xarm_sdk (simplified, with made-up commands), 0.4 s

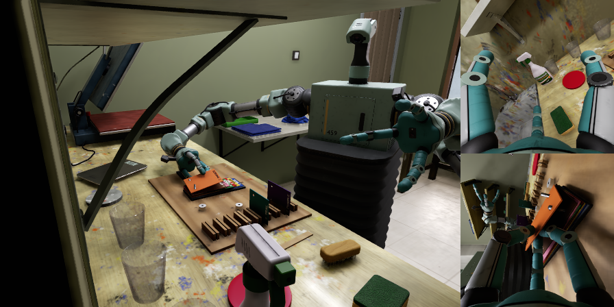R 459 -345 60, 26 94 -21, -33 -12 -94, 6, tips 0 -13 147, 8 5 146, -8 6 146. L 541 197 287, 91 -40 -8, -41 -90 -16, 142, tips 0 82 147, 71 -41 147, -71 -41 147. Base. Camera 1116 298 445, -74 -59 -32, -62 78 -1
right.set_servo_cartesian([459.3, -344.6, 60.3, -102.8, 16.0, -19.0])
right.set_gripper_position(34)
right.move_thumb(0.0, -12.6, 146.6)
right.move_index(8.4, 5.4, 146.1)
right.move_middle(-7.8, 6.2, 145.7)
left.set_servo_cartesian([541.0, 196.9, 287.3, -118.3, -79.7, -85.7])
left.set_gripper_position(850)
left.move_thumb(0.0, 82.0, 146.6)
left.move_index(71.1, -41.1, 146.5)
left.move_middle(-71.1, -41.0, 146.5)
base.move(0.0, 0.0, 0.0)

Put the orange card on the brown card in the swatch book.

right.set_servo_cartesian([457.7, -344.7, 55.9, -131.5, 16.7, -27.1])
right.set_gripper_position(151)
right.move_thumb(0.0, -20.7, 146.3)
right.move_index(18.4, 10.9, 146.7)
right.move_middle(-17.4, 10.9, 146.1)
left.set_servo_cartesian([540.9, 196.9, 287.3, -117.7, -79.8, -86.3])
base.move(0.1, 0.1, 0.0)
